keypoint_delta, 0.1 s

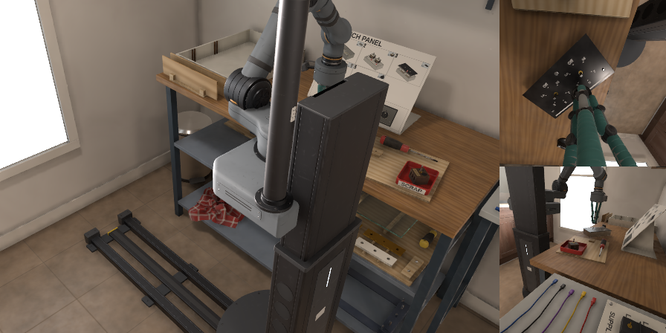R 287 780 1344, 0 100 1, 20 1 -98, 20. Base. Camera 1745, 3 60 80, 100 -5 0

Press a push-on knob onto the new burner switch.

R526507484504500479495500517 B500500500
